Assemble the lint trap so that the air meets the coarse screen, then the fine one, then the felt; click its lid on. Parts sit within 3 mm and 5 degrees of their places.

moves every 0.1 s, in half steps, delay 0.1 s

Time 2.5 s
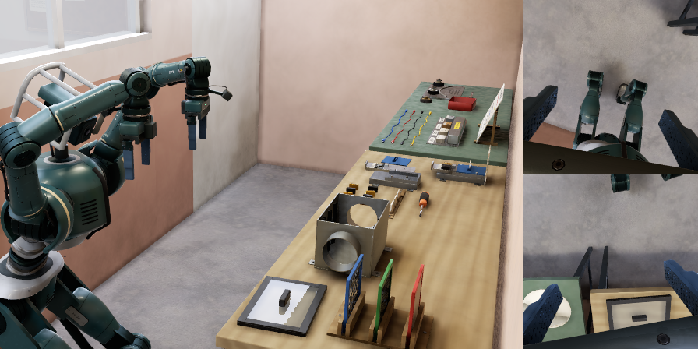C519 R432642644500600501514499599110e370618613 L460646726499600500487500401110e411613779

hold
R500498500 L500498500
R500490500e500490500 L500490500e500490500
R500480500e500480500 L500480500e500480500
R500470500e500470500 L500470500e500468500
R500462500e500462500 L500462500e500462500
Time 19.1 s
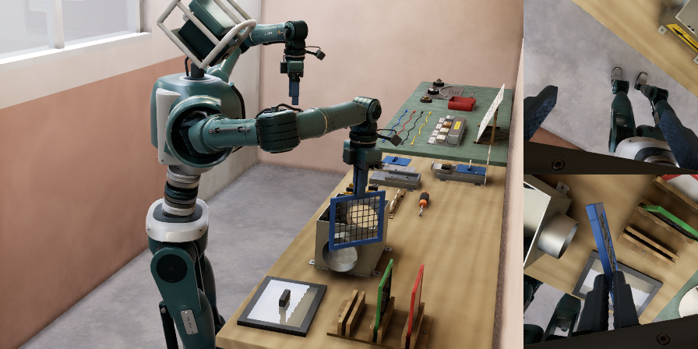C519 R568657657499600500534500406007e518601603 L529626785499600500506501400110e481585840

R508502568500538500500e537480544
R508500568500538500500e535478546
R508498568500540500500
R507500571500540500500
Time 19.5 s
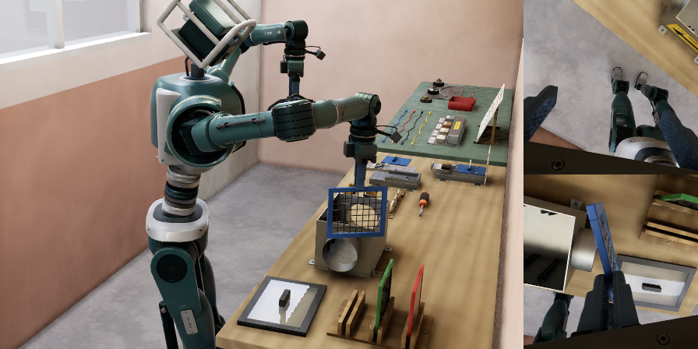C519 R570658672498600500507500400007e526597613 L529625785500600500506501400110e481585840

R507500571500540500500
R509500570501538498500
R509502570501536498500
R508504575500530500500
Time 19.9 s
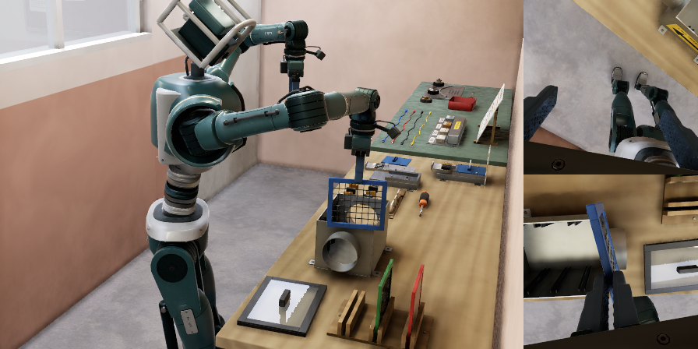C519 R571658685499600500481500402007e532595622 L529626785499600500506500400110e481585840

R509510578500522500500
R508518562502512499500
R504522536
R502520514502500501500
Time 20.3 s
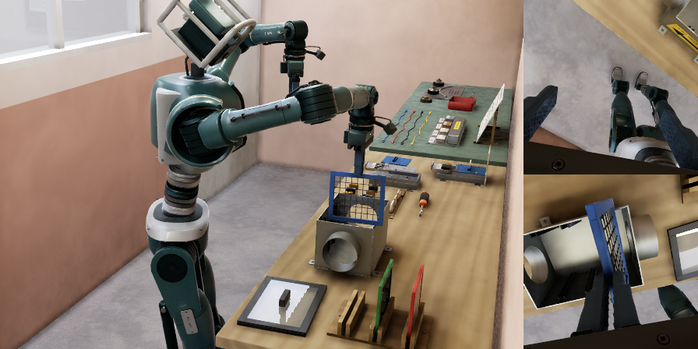C519 R573660701499600499464499407007e538595636 L529626785500600500506500400110e481585840

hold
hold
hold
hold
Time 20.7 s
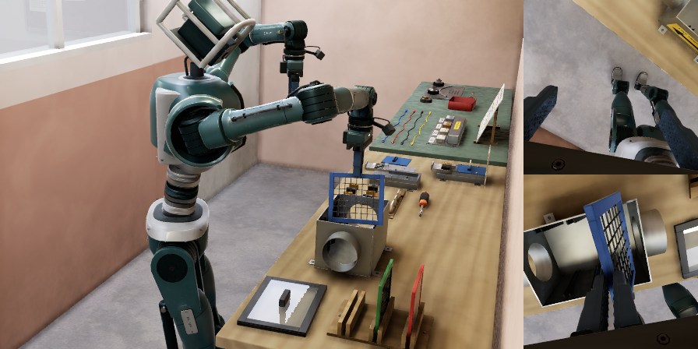C519 R573660703499600500464500407007e538595637 L529625785500600500506500400110e481585840

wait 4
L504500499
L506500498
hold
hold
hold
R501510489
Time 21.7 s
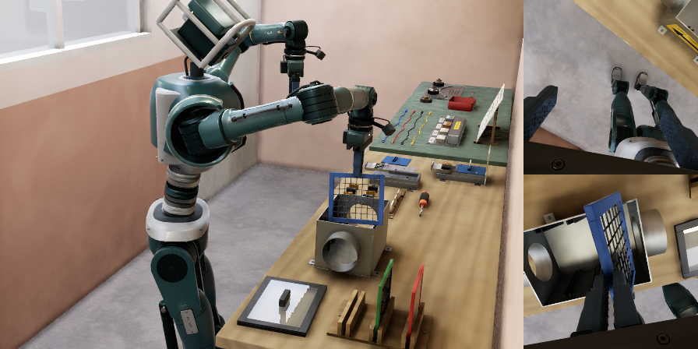C519 R573660703499600500464500407007e538595637 L529625785500600500506500400110e481585840

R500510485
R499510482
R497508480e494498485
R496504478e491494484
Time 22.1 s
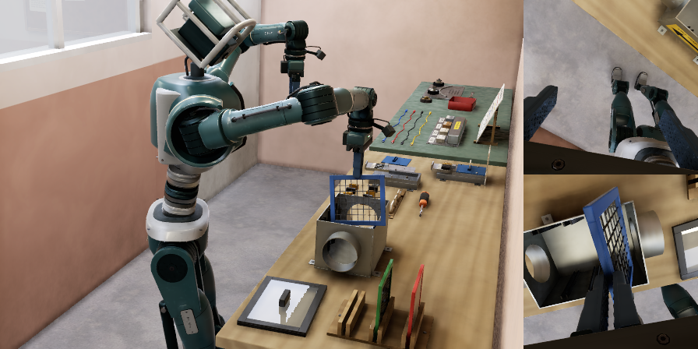C519 R572661701499600500464500407007e537595635 L530625785499600500506500400110e481585840

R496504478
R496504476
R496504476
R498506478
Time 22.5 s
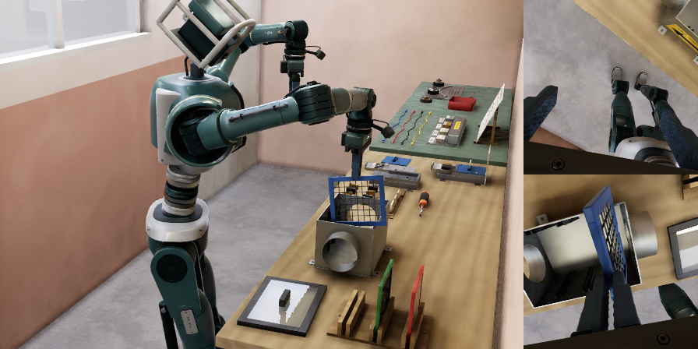C519 R571660697499600501464500407007e536594631 L529625785500600500506500400110e481585840

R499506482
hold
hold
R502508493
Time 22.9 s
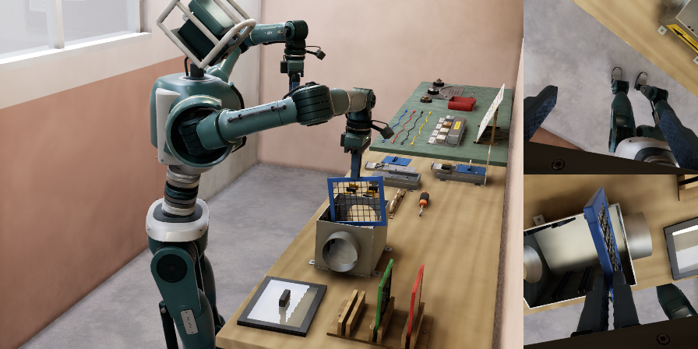C519 R570660696498600501464500407007e535594630 L529625785500600500506500400110e481585840

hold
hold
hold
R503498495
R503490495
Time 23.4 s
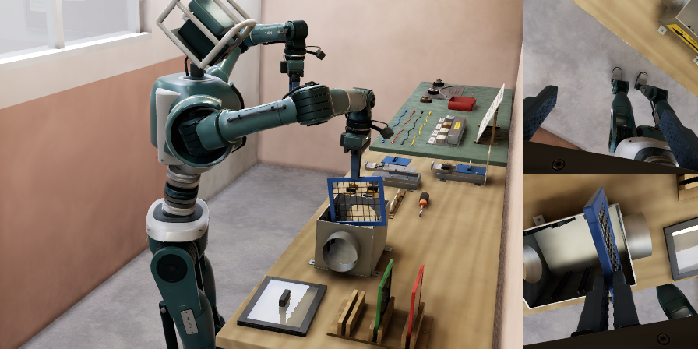C519 R570660695499600500464500407007e535594630 L530625785500600500506500400110e481585840

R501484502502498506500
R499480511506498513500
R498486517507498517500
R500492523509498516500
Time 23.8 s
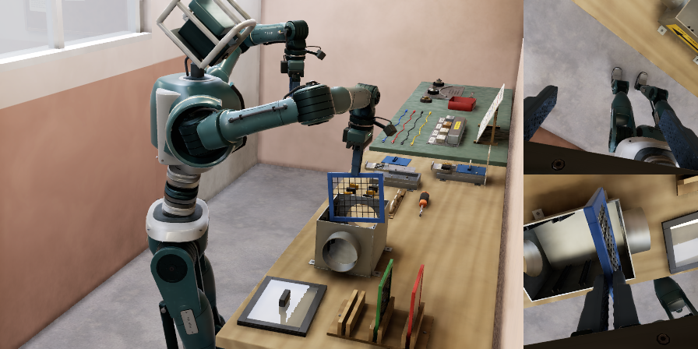C519 R571657697492600503465500406007e535594631 L530625785499600500506500400110e481585840

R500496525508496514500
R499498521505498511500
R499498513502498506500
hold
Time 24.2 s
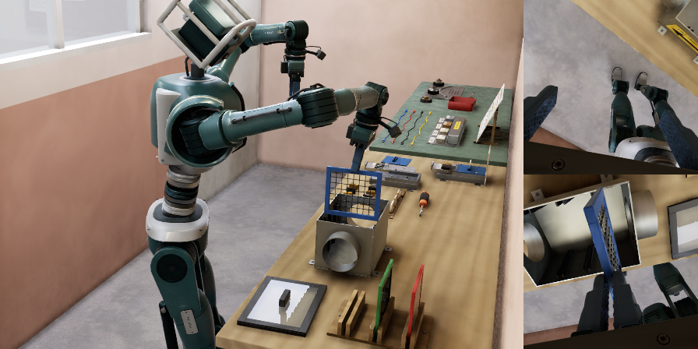C519 R570656701483598507467501406007e538596635 L530625785499600500506500400110e481585840

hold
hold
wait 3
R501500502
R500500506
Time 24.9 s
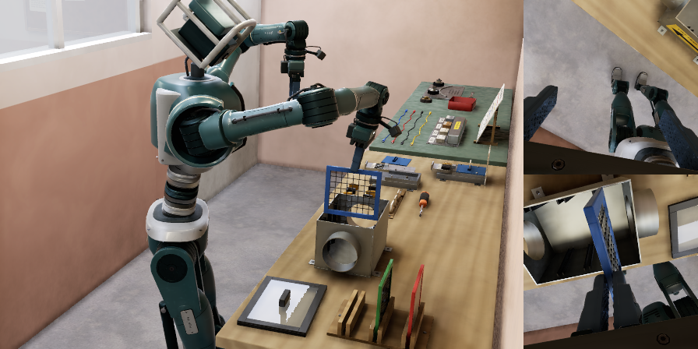C519 R571656702482598507467501406007e538597636 L530625785499600500506500400110e481585840

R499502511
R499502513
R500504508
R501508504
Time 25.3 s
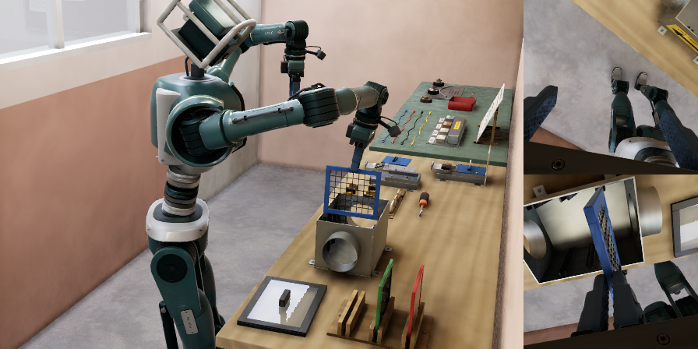C519 R570657704482598507467501406007e539597637 L530625785499600500506500400110e481585840

R500510500
R500512500501500502500
R500512500
R500512500
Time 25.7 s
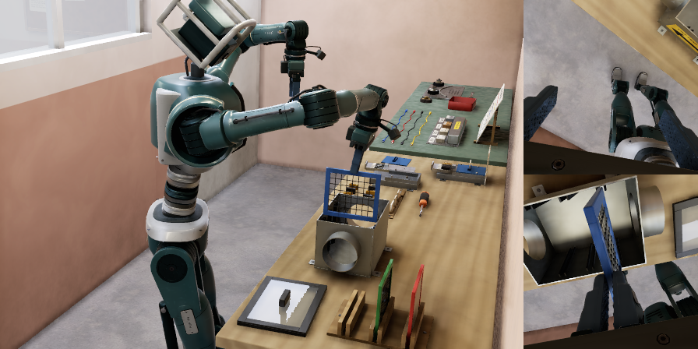C519 R570659704482598507467501406007e539598637 L530625785499600500506500400110e481585840

R500510500
R500510500
R500510500
R500512500
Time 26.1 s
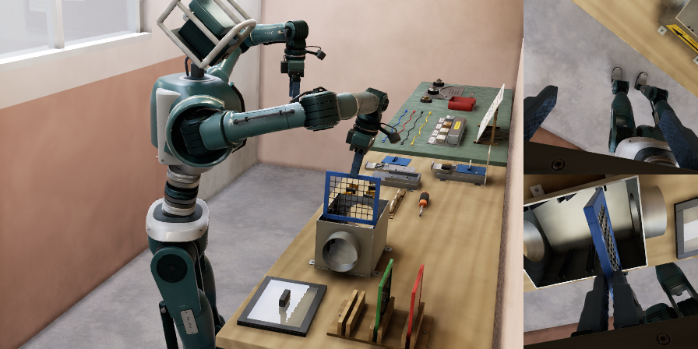C519 R570661704482598507467501406007e540599637 L530625785499600500506500400110e481585840

R500510500
hold
hold
hold
R500518500
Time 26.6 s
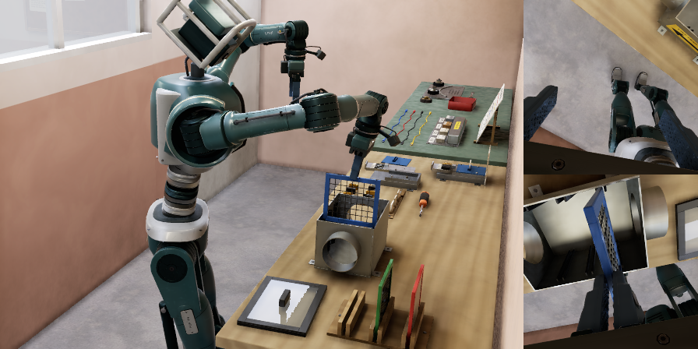C519 R570663704482598507467501406007e540600637 L530625785499600500506500400110e481585840

R501538498502502499500
R501562496
R499578496504500499500
R499584498504500499500
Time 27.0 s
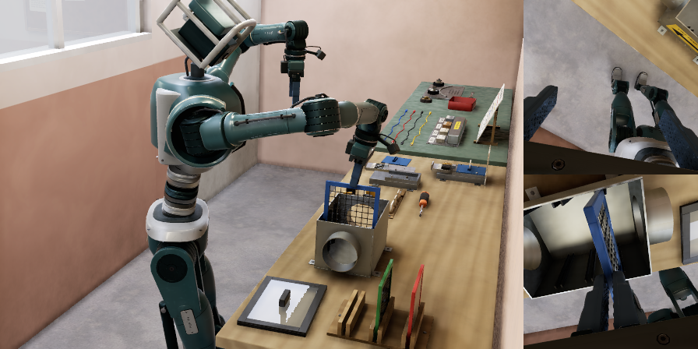C519 R571670703482598508466501406007e540603636 L530625785499600500506500400110e481585840

R501588498504500499500
R501576498504500499500
R502560499
R502542499502502499500
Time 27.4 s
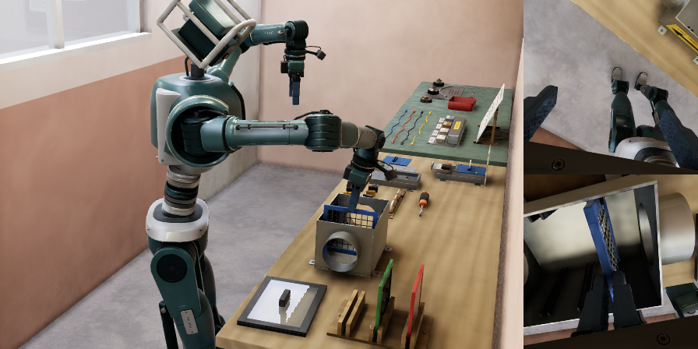C519 R570689703483598511467504406007e542614635 L530625785499600500506500400110e481585840

R502526499e501504502 L500500500
Re501498502
R502502499
hold
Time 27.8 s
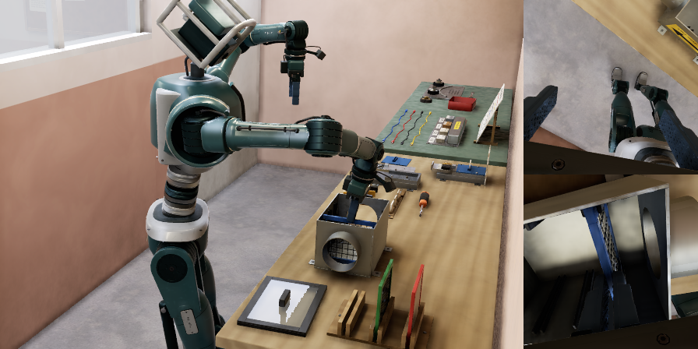C519 R570694702483598511466505406007e542615636 L529625785500600500506500400110e481585840

hold
R502500499500500500500
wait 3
R502500499500500500523
R502502499
hold
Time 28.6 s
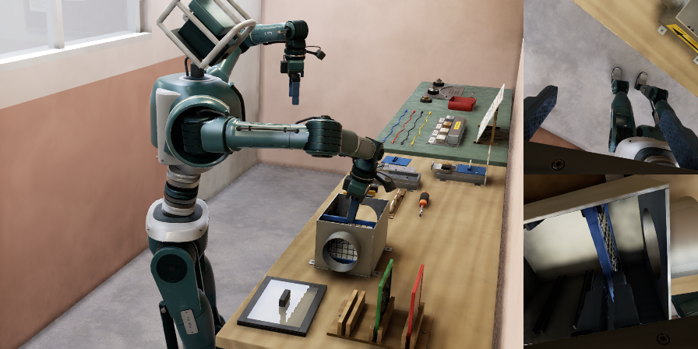C519 R570694702483598511466505406016e542615636 L530625785499600500506500400110e481585840

hold
hold
hold
hold
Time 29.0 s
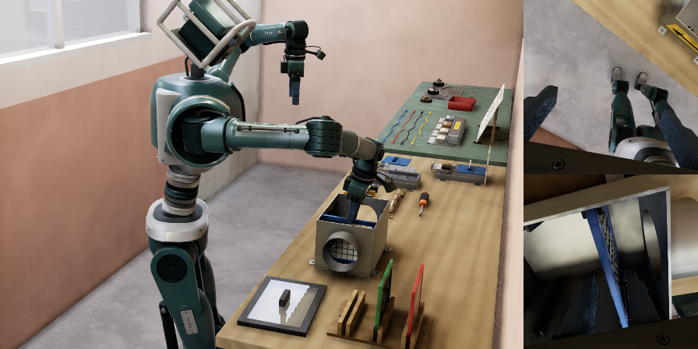C519 R570694702483598511466505406030e542615636 L530625785499600500506500400110e481585840

hold
R500492500
R500476500
R499452498
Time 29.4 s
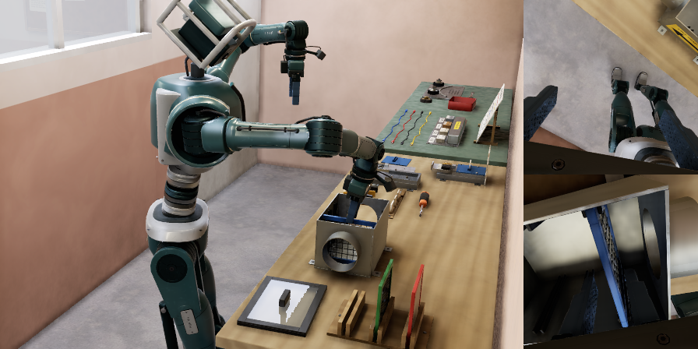C519 R570692702483598511466505406030e542614636 L530625785499600500506500400110e481585840

R499428496
R501416489499492498506
R504424478501478498500
R508440462501468496500
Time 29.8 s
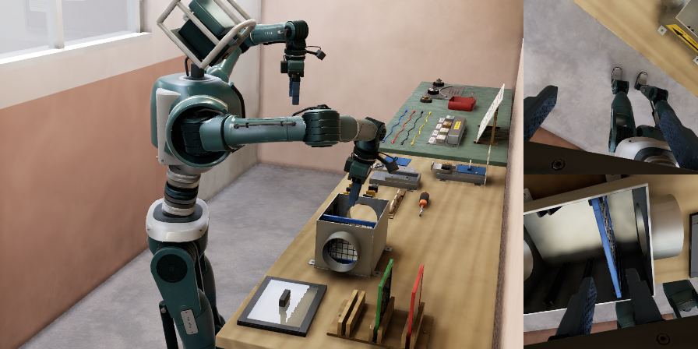C519 R570678701483598511470505405036e540608633 L530625785499600500506500400110e481585840

R509462450501464496500
R512480443501464496500
R512494439501464496500
R512502439501462496500
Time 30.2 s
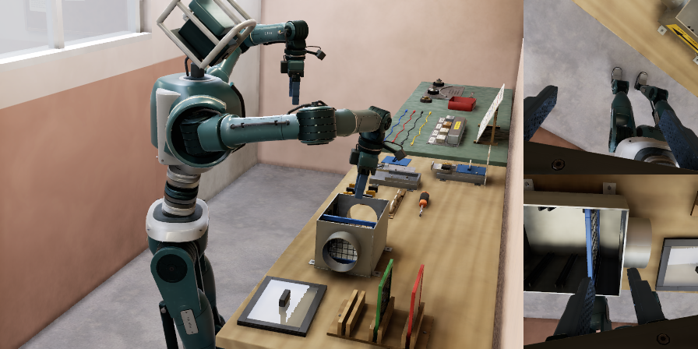C519 R573670690484598508496507400036e537605627 L530625785499600500506500400110e481585840

R512506439501462496500
R512506439500462494500
R512504439500462494500
R512504439501464496500e482500472
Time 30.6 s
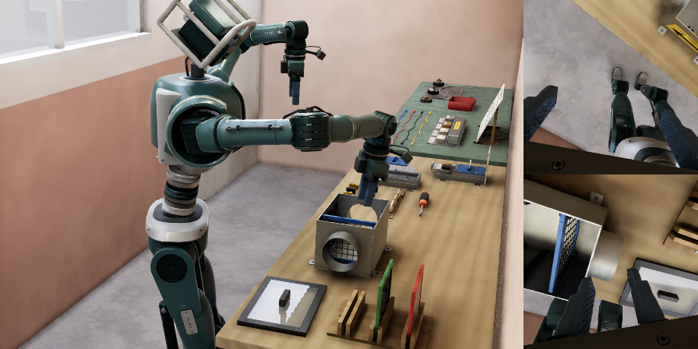C519 R575671677487599505524508403036e533607619 L530625785499600500506500400110e481585840

R514504438501464496500
R515504440500464494500
R514506438500462494500
R512506439501462496500
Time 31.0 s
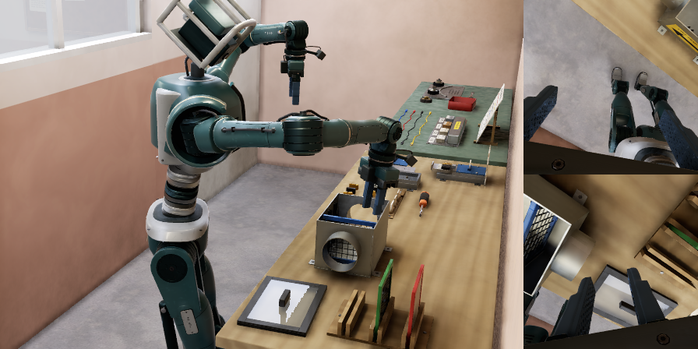C519 R578672663490599502550507414036e529607613 L530625785499600500506500400110e481585840

R513504441501462496500
R513504441501462496500
R513504441500464494500
R515504440500464494500
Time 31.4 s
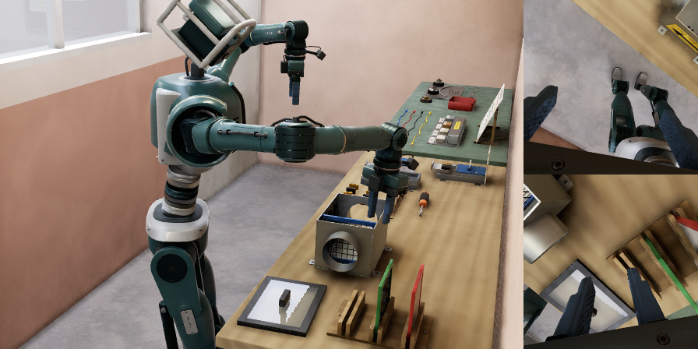C519 R581674649494600501574505433036e523610606 L530625785499600500506500400110e481585840

R514504438501462496500
R514506438501462496500
R514506436500464494500
R512506439501468496500
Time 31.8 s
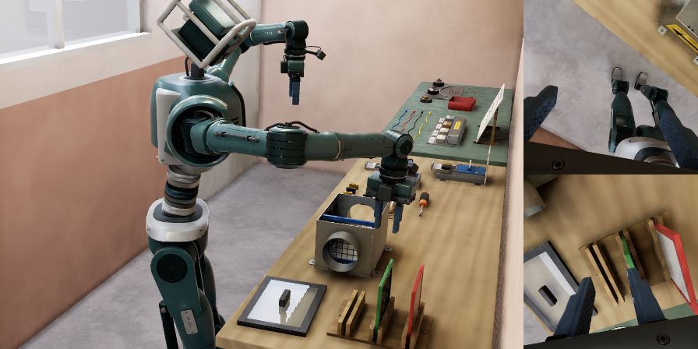C519 R585675635498600500590502456036e519612601 L530625785499600500506500400110e481585840

R511504447499480498500e489500491
R508502462499490498500e495496495
R505500482
hold
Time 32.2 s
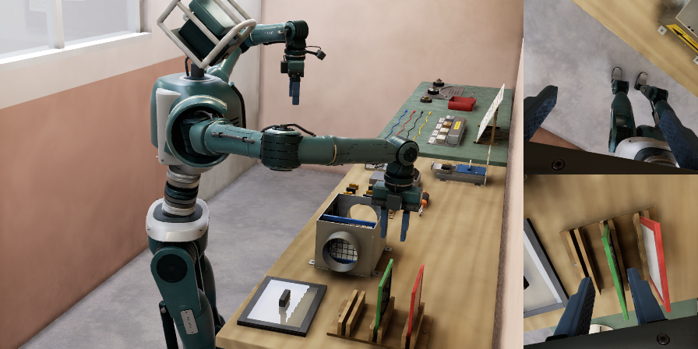C519 R586675627499600500594501466036e517612600 L530625785499600500506500400110e481585840

hold
R495518489
R489538476500498500500
R485564461
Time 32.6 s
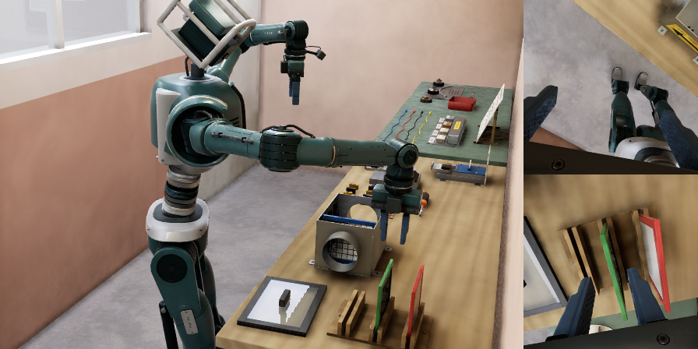C519 R586678625499600500594501465036e517612599 L530625785499600500506500400110e481585840

R482582455499498498500
R486588464
R492580479500498500488
R497560490
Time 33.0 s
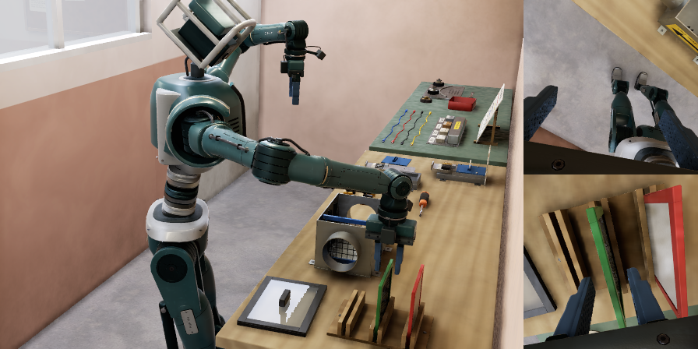C519 R582695617500600500594500467036e513618596 L530625785500600500506500400110e481585840

R499540498
R500518500
hold
hold
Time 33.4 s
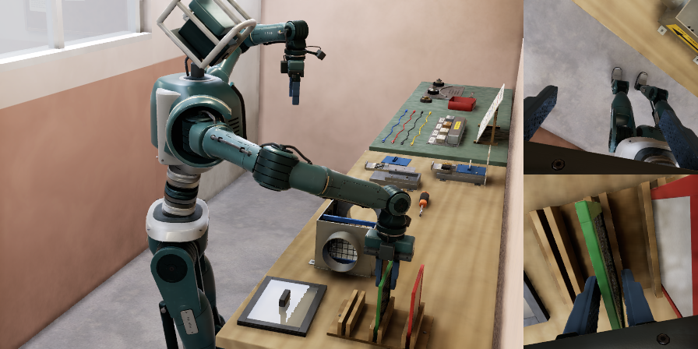C519 R582702617499600500595501467024e514622597 L530625785499600500506500400110e481585840

R500500500500500500476
hold
hold
hold
hold
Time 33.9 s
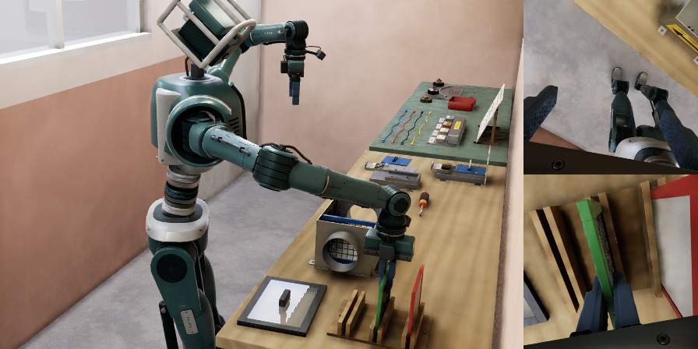C519 R582702617499600500595501467007e514622597 L530625785499600500506500400110e481585840

hold
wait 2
R500480500
R500458500
R500428500
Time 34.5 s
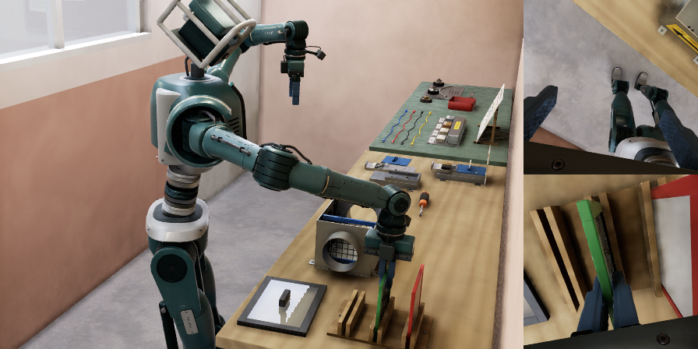C519 R582699617499600500595501467007e513620596 L530625785499600500506500400110e481585840

R498408501500502500500e488464493
R497394505500508500500
R497392511500516500500
R497402521498526501500
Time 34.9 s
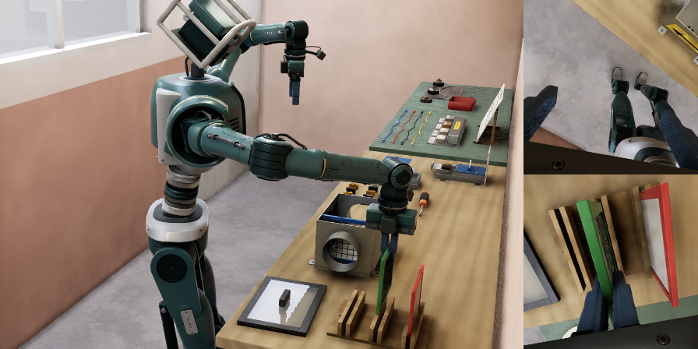C519 R582682617500600500594500465007e511615595 L530625785499600500506500400110e481585840

R497414536500536500500
R496432553500538500500
R494444564500538500500
R496460576500538500500
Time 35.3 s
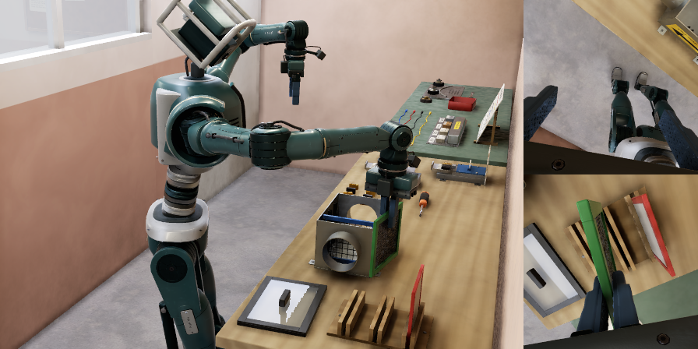C519 R581662626500600500581500441007e513608597 L530625785499600500506500400110e481585840

R495474582501540502500e526474526
R494488586501538502500
R495494588502538499500
R493500589502540499500
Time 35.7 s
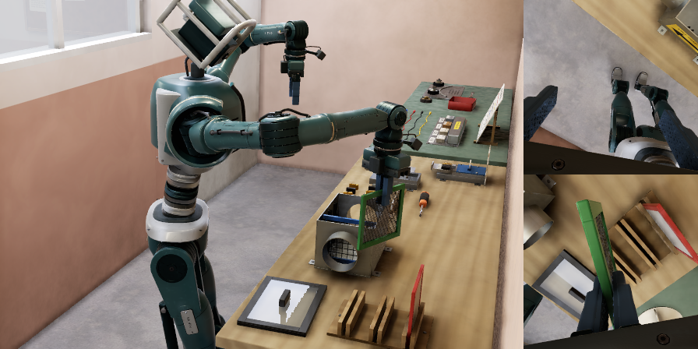C519 R580657642499600500564500423007e517604601 L530625785499600500506500400110e481585840

R493500589500540500500
R495500590500540500500
R495500588502538499500
R494502586502538499500
